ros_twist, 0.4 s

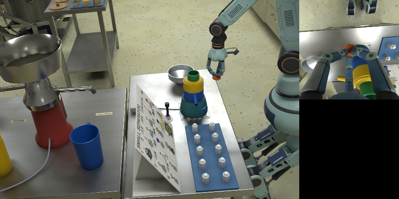R 273 -130 182, 0 0 -100, 56 83 0, 9, tips 0 -11 147, 12 7 146, -11 7 146. Base. Camera 575 1294 1063, 3 -82 -58, -100 3 -9

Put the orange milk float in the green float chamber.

twist: {linear: {x: 0.108, y: 0.049, z: 0.186}, angular: {x: -0.01, y: -0.01, z: 0.07}}
gripper: {position: 0.000}
thumb: {thumb_x: 0.000, thumb_y: 0.000, thumb_z: 0.000}
index: {index_x: 0.000, index_y: 0.000, index_z: 0.000}
middle: {middle_x: 0.000, middle_y: 0.000, middle_z: 0.000}
cmd_vel: {linear: {x: 0.000, y: 0.000}, angular: {z: 0.000}}
